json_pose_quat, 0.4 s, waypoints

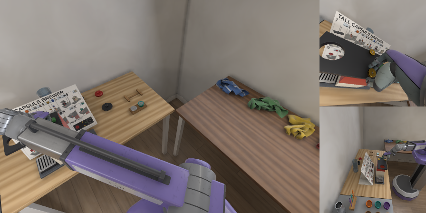R 624 359 304, -1 0 -100, 96 -28 -1, 29, tips 14 25 122, 24 68 124, 6 70 123, -8 27 64, -17 31 56. Base. Camera 21 130 894, 55 -36 -75, -55 -84 0
{"arm": {"position": [0.624, 0.359, 0.304], "rotation": [0.003, -0.801, -0.599, 0.003], "gripper": 0.029, "thumb": [0.014, 0.025, 0.122], "index": [0.024, 0.068, 0.124], "middle": [0.006, 0.070, 0.123], "ring": [-0.008, 0.027, 0.064], "little": [-0.017, 0.031, 0.056]}, "base": [0.000, 0.000, 0.000]}

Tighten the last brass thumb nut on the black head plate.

{"arm": {"position": [0.624, 0.357, 0.304], "rotation": [0.003, -0.493, -0.870, 0.001], "gripper": 0.030, "index": [0.024, 0.070, 0.123], "middle": [0.006, 0.069, 0.123], "ring": [-0.009, 0.029, 0.071], "little": [-0.017, 0.032, 0.067]}}
